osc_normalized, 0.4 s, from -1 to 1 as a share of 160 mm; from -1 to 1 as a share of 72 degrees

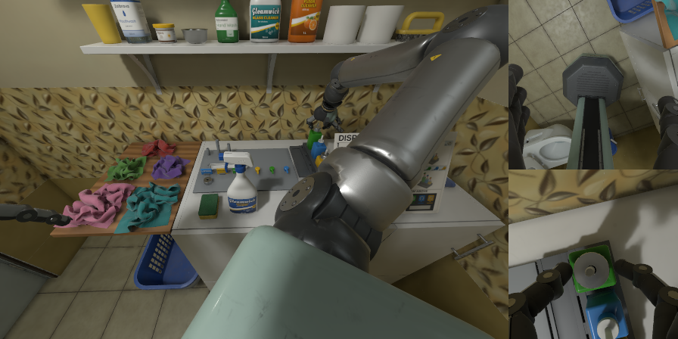R 189 -872 1008, 17 -48 -86, -93 -37 2, 40, tips 0 -30 145, 23 98 133, 0 28 146, -23 102 130. L 484 29 1132, 0 0 -100, 0 -100 0, 126, tips 0 76 145, 23 -74 147, 0 -74 147, -23 -74 147. Base. Head -61 42. Camera 93 -75 1409, 36 -64 -68, -87 -49 0

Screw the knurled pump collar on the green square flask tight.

[-0.006, -0.006, -0.006, -0.002, -0.002, 0.378, 0.36, 0.000, 0.000, 0.000, 0.000, 0.000, 0.000, 0.000, 0.000, 0.000, 0.000, 0.006, -0.007, 0.000, 0.000, 0.000, 0.000, 0.000, 0.000, -1.00, 0.000, 0.000, 0.000, 0.000, 0.000, 0.000, 0.000, 0.000, 0.000, 0.000, 0.000, 0.000, 0.000, 0.000, 0.000, 0.000, 0.000]
